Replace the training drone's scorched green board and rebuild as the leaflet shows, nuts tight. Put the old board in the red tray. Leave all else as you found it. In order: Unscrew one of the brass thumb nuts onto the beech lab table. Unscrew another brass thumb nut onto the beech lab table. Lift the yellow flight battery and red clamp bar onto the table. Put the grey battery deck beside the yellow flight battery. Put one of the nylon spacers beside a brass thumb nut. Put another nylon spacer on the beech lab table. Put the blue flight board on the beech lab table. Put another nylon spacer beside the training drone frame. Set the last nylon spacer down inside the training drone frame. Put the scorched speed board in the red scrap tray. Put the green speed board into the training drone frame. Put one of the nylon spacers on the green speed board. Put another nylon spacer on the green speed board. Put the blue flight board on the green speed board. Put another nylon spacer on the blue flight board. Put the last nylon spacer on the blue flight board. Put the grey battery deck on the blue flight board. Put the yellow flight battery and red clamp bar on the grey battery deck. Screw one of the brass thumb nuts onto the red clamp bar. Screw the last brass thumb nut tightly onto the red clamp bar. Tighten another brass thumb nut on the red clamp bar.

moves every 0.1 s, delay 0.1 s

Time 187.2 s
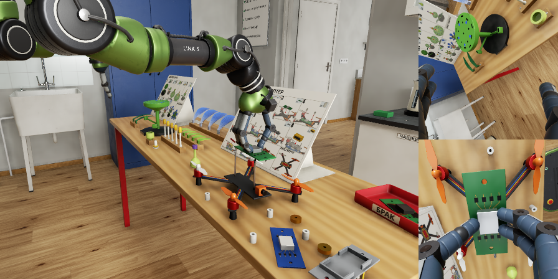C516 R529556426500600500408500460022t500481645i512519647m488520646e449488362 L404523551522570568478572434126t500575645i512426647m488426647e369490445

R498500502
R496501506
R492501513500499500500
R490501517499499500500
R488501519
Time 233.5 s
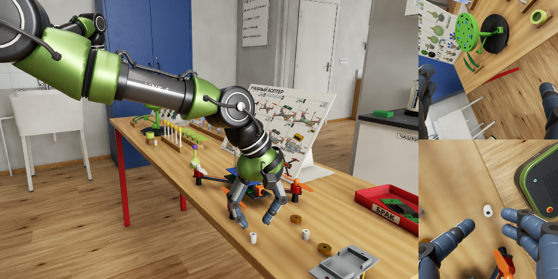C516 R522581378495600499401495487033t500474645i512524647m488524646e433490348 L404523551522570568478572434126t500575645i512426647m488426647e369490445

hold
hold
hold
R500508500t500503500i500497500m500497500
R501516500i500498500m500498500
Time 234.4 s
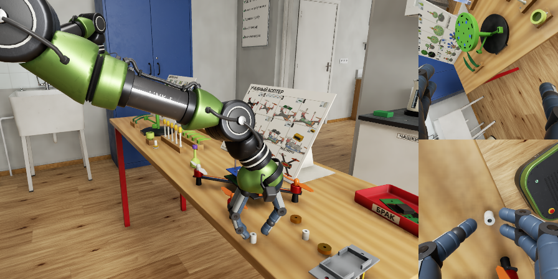C516 R523587378494600499401494487026t500478645i512521646m488521646e437490350 L404523551522570568478572434126t500575645i512426647m488426647e369490445

Rt500499500m500501500
Ri500501501
hold
hold
Rt500508501i500494500m500492501
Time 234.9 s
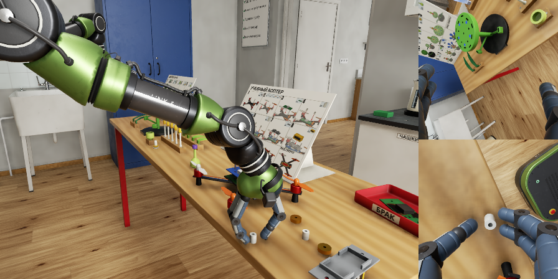C516 R523589378494600499401494487026t500478645i512521647m488521646e437490350 L404523551522570568478572434126t500575645i512426647m488426647e369490445

Rt500510500m500489500
Rt500505500i500494499m500494500
Rt500505500i500494500m500495500
Rt500502499i500498499m500498499
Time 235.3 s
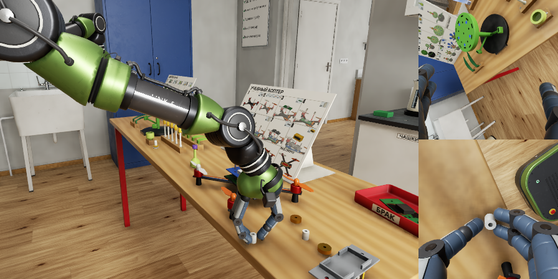C516 R523589378494600499401494487010t500486645i512514647m488513647e437490350 L404523551522570568478572434126t500575645i512426647m488426647e369490445

Rt500506498i500496499m500496499
Rt500501500i500499500m500499500
Rt500503499i500497499m500497499
Rt500505498i500495498m500496498
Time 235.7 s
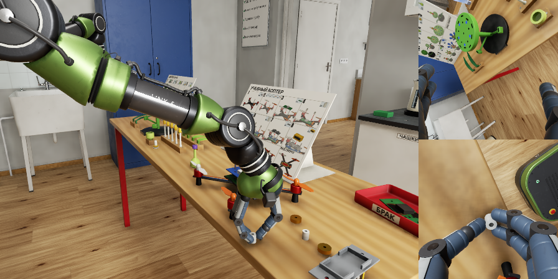C516 R523589378494600499401494487006t500489645i512512646m488511646e437490350 L404523551522570568478572434126t500575645i512426647m488426647e369490445

hold
Ri500496499m500497499
hold
hold
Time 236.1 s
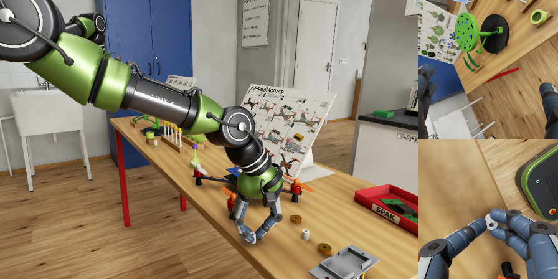C516 R523589378494600499401494487002t500490644i512511646m488509645e437490350 L404523551522570568478572434126t500575645i512426647m488426647e369490445

hold
Ri500495498
hold
hold
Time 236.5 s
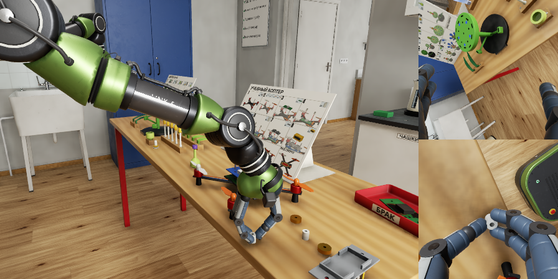C516 R523589378494600499401494487002t500490644i512511646m488509645e437490350 L404523551522570568478572434126t500575645i512426647m488426647e369490445

hold
R500496499
R500489499
R500478499
R499466499
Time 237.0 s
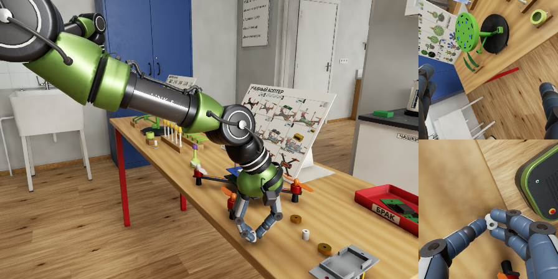C516 R523587378494600499401494487002t500490644i512511646m488509645e437490350 L404523551522570568478572434126t500575645i512426647m488426647e369490445

R499454502500499500500
R499444507
R498439516500497500500
R498439527500494500500
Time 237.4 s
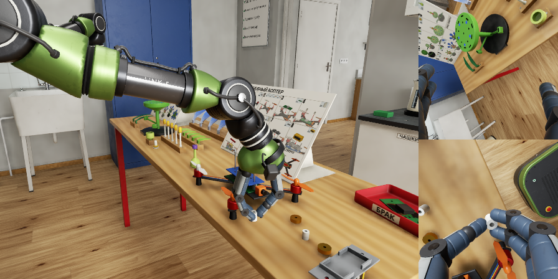C516 R523574379495600499401495486002t500490644i512511646m488508645e432490348 L404523551522570568478572434126t500575645i512426647m488426647e369490445

R497444539500492501500
R497452549500490501500
R496460558500488501500
R496469564500487501500
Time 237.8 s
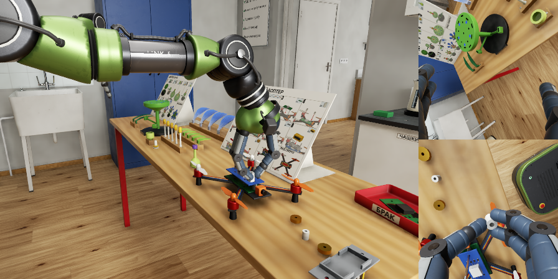C516 R522557391495600499403494478002t500490644i512511646m488508645e432490348 L404523551522570568478572434126t500575645i512426647m488426647e369490445

R496476568501486500500
R495483570501486500500
R495489571501486500500
R495495572500485500500
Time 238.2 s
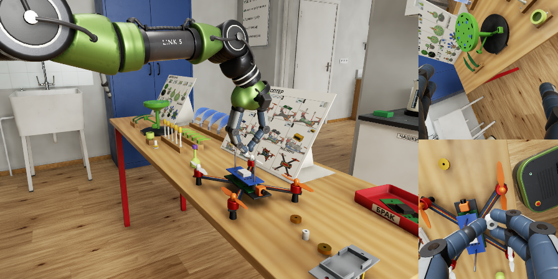C516 R521550411495600498407494465002t500490644i512511646m488508645e438490352 L404523551522570568478572434126t500575645i512426647m488426647e369490445

R495500571500485501500
R495506571501485501500
R496510565501487500500
R496515556501489500500
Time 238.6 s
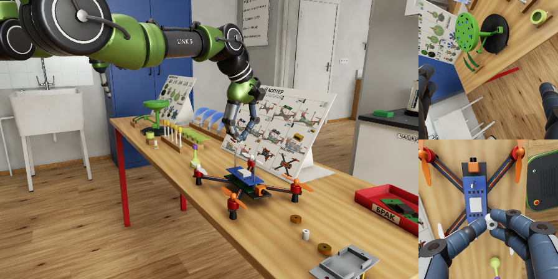C516 R520551435495600496414494449002t500490644i512511646m488508645e449487365 L404523551522570568478572434126t500575645i512426647m488426647e369490445

R497517542501492500500t500503499i500495498m500499500
R498518526501494500500
R499515513
hold
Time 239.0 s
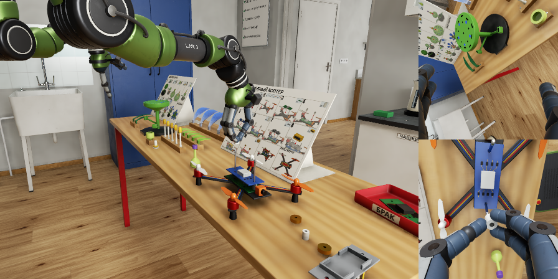C516 R520556446495600496418493443002t500490644i512511646m488509646e453485372 L404523551522570568478572434126t500575645i512426647m488426647e369490445

R499504501
hold
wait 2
R500500499
R500501499500500501500
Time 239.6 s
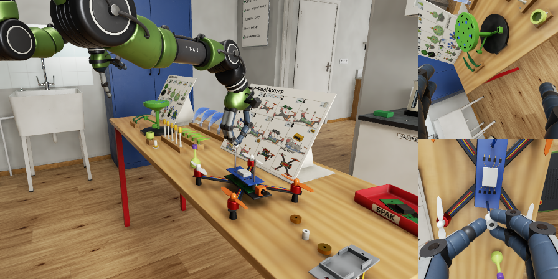C516 R520558447495600497418494442002t500490644i512511646m488509646e454484373 L404523551522570568478572434126t500575645i512426647m488426647e369490445

R500502499500500502500
R500504499
R500505499
R500505499
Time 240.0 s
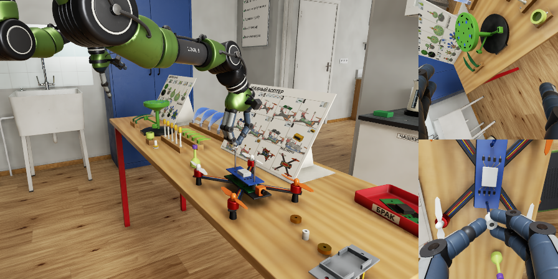C516 R520559447494600496419493442002t500490644i512511646m488509646e454484374 L404523551522570568478572434126t500575645i512426647m488426647e369490445

R500505499
R500505499
hold
hold
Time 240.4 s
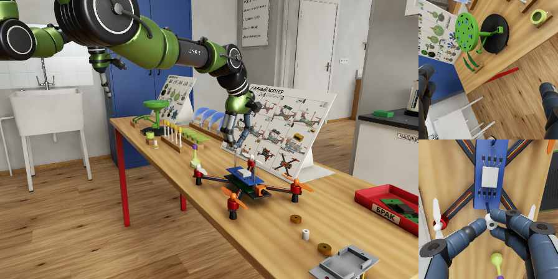C516 R520561447493600496419492443002t500490644i512511646m488509646e455484374 L404523551522570568478572434126t500575645i512426647m488426647e369490445

hold
hold
R499501499
R499503499
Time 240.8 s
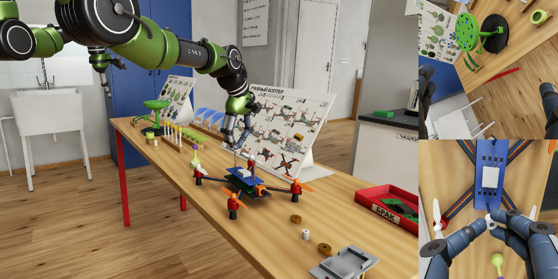C516 R520561447493600497419493443002t500490644i512511646m488509646e455484374 L404523551522570568478572434126t500575645i512426647m488426647e369490445

R499504499
R499505499
R499505499
R499505499
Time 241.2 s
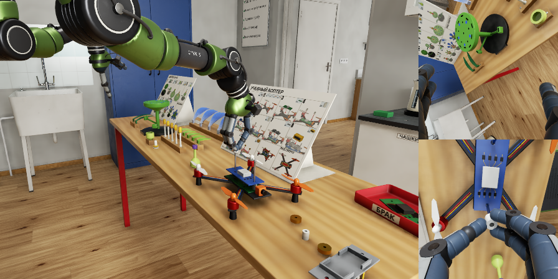C516 R520562447493600497419492443002t500490644i512511646m488509646e455484374 L404523551522570568478572434126t500575645i512426647m488426647e369490445

hold
hold
hold
hold
R500505499
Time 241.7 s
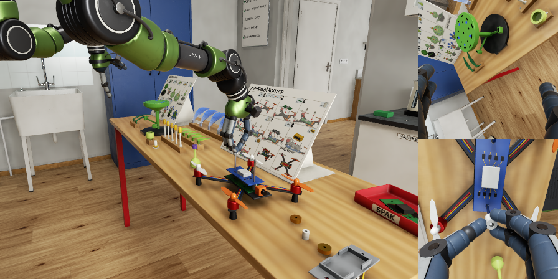C516 R520563447493600497419493442002t500490644i512511646m488509646e455484375 L404523551522570568478572434126t500575645i512426647m488426647e369490445

R500511499
R500519499
R500524499
R500525499
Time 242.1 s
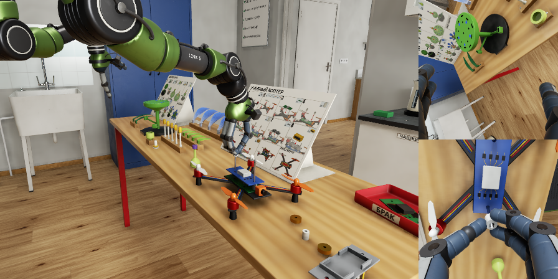C516 R520566447493600497419492442002t500490644i512511646m488509646e456483375 L404523551522570568478572434126t500575645i512426647m488426647e369490445

R500522499
R500518499501500500500
R499513498
R499508498
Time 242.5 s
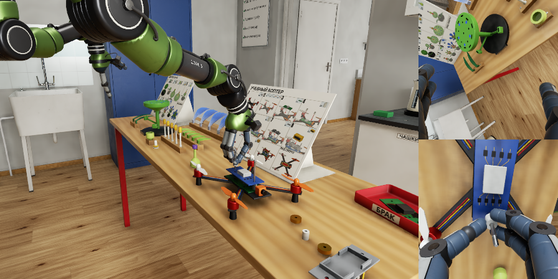C516 R520573447493600496419492442002t500490644i512511646m488509646e458482378 L404523551522570568478572434126t500575645i512426647m488426647e369490445

hold
hold
hold
hold
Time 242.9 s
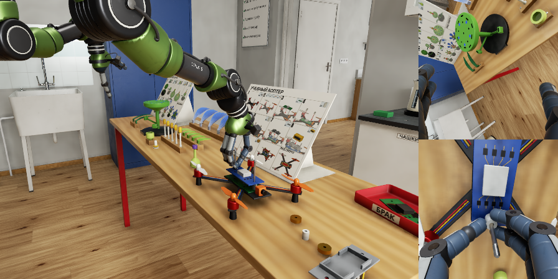C516 R520575447493600497419493442002t500490644i512511646m488509646e459481378 L404523551522570568478572434126t500575645i512426647m488426647e369490445

Rt500502499i500497499m500499500
R500499499t500501500i500500501m500500501
Rt500498500i500502500m500502500
Rt500497500i500503500m500503500
Rt500496500i500504500m500505500
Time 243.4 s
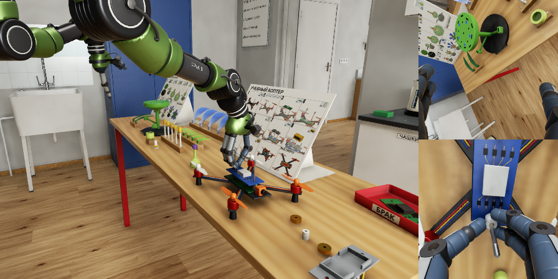C516 R520575447493600497419493442005t500489644i512512646m488509646e459481379 L404523551522570568478572434126t500575645i512426647m488426647e369490445

Rt500492500i500509500m500510500
Rt500492501i500510500m500512500
Rt500493501i500505501m500508501
Rm500503501
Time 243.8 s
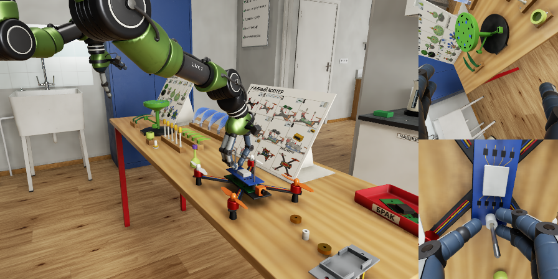C516 R520575447493600497419493442020t500482645i512519646m488518646e459481379 L404523551522570568478572434126t500575645i512426647m488426647e369490445

hold
hold
R499497499
R499492499
R499485499
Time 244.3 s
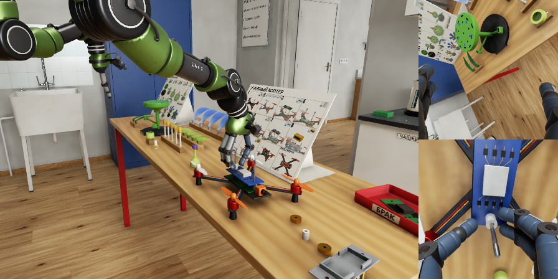C516 R520575447493600497419493442026t500478645i512521647m488521647e459481378 L404523551522570568478572434126t500575645i512426647m488426647e369490445

R500474499
R500462499
R499454499
R499450499
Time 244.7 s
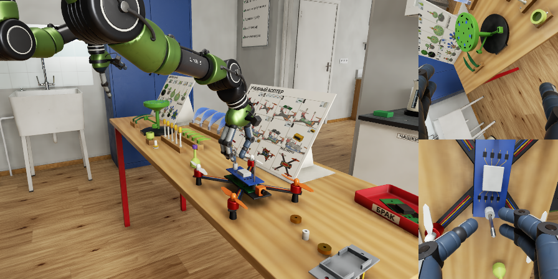C516 R520568447493600497419493442026t500478645i512521647m488521647e456483376 L404523551522570568478572434126t500575645i512426647m488426647e369490445

R503455491500502500500
R510465477500505500500
R518481460499509500500
R524496445499513500500
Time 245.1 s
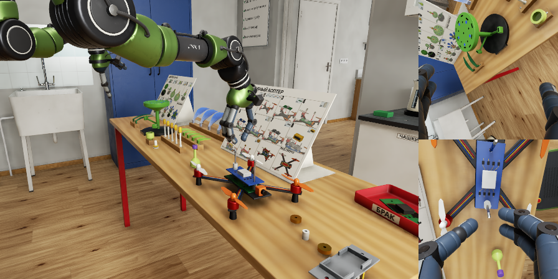C516 R522554442493600498416493446026t500478645i512521647m488521647e453485370 L404523551522570568478572434126t500575645i512426647m488426647e369490445

R528509437499515500500
R530518433500516500500
R531524432500515499500
R530528433500515499500
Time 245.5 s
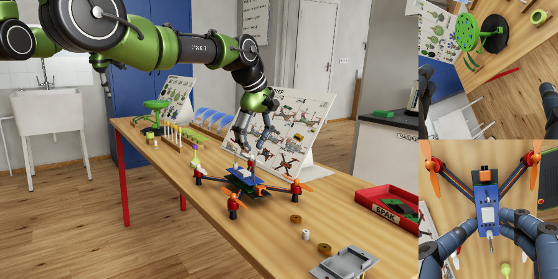C516 R530557426493600498410493458026t500478645i512521647m488521647e452487365 L404523551522570568478572434126t500575645i512426647m488426647e369490445

R530531434499515499500
R529533434499515499500
R529535434499515499500
R529535435499515499500
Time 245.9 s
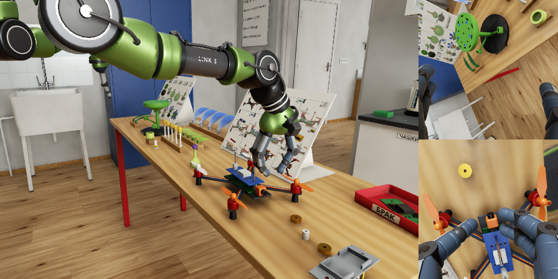C516 R539566406493600499404493472026t500478645i512521647m488521647e453487360 L404523551522570568478572434126t500575645i512426647m488426647e369490445

R528535438499514499500
R525533443499513499500
R521528453500511499500
R515521463500509499500
